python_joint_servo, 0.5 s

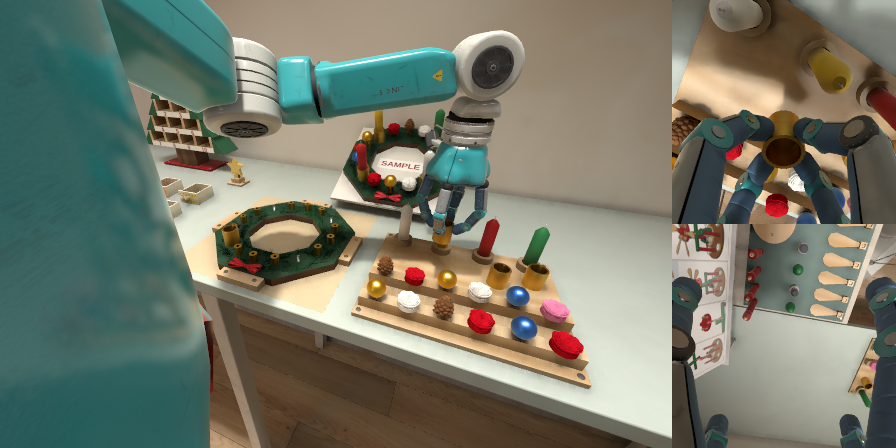R joints 101 56 -73 74 -74 104 133, 521 -256 406, 0 0 -100, 0 100 0, 126, tips 0 -73 123, 72 0 123, 0 72 123, -72 0 123. L joints 42 45 -38 92 -119 99 61, 477 299 86, -1 0 -100, 94 35 0, 22, tips 0 18 122, 18 0 123, 0 -18 122, -17 0 123. Torso joints 554. Base. Head 57 31. Camera 126 75 314, 47 72 -51, 83 -55 0
right.servo_j([1.761, 0.970, -1.266, 1.299, -1.293, 1.819, 2.315])
right.gripper.move(0.126)
right.move_thumb(0.000, -0.073, 0.123)
right.move_index(0.072, 0.000, 0.123)
right.move_middle(0.000, 0.072, 0.123)
right.move_ring(-0.072, 0.000, 0.123)
left.servo_j([0.734, 0.791, -0.663, 1.611, -2.080, 1.731, 1.062])
left.gripper.move(0.022)
left.move_thumb(0.000, 0.018, 0.122)
left.move_index(0.018, 0.000, 0.123)
left.move_middle(0.000, -0.018, 0.122)
left.move_ring(-0.017, 0.000, 0.123)
torso.move(0.554)
base.move(0.000, 0.000, 0.000)
head.move(0.988, 0.539)

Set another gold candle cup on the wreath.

left.servo_j([0.402, 1.099, -0.406, 1.904, -1.962, 1.714, 1.692])
left.gripper.move(0.007)
left.move_thumb(0.000, 0.008, 0.117)
left.move_index(0.000, 0.000, 0.113)
left.move_middle(0.000, -0.002, 0.115)
left.move_ring(0.001, 0.000, 0.113)
